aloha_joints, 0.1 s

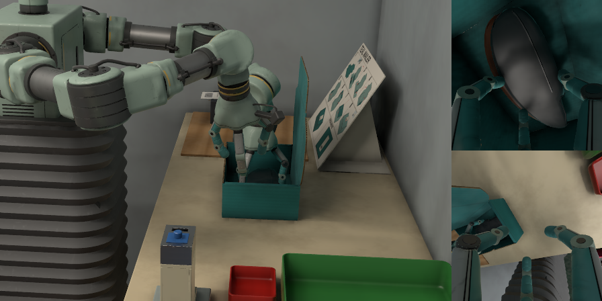R joints 98 56 -87 104 -108 97 -11, 509 -251 190, 14 28 -95, -84 -47 -26, 69, tips 0 -43 147, 37 21 147, -37 21 147. L joints 87 10 -99 77 -120 96 44, 542 9 30, 0 0 -100, 100 9 0, 92, tips 0 63 147, 38 -28 147, -40 -31 147. Torso joints 316. Base. Camera 515 -1665 707, -3 94 -34, 100 4 3
[1.517, 0.178, -1.724, 1.352, -2.099, 1.672, 0.769, 0.64, 0.000, 0.063, 0.147, 0.038, -0.028, 0.147, -0.040, -0.031, 0.147, 1.708, 0.971, -1.515, 1.812, -1.894, 1.694, -0.194, 0.49, 0.000, -0.043, 0.147, 0.037, 0.021, 0.147, -0.037, 0.021, 0.147, 0.316, 0.000, 0.000, 0.000]

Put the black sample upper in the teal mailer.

[1.512, 0.178, -1.725, 1.349, -2.100, 1.668, 0.769, 0.82, 0.000, 0.072, 0.147, 0.060, -0.037, 0.147, -0.061, -0.036, 0.147, 1.707, 0.969, -1.516, 1.809, -1.893, 1.694, -0.196, 0.49, 0.000, -0.043, 0.147, 0.037, 0.021, 0.147, -0.037, 0.022, 0.147, 0.316, 0.000, 0.000, 0.000]
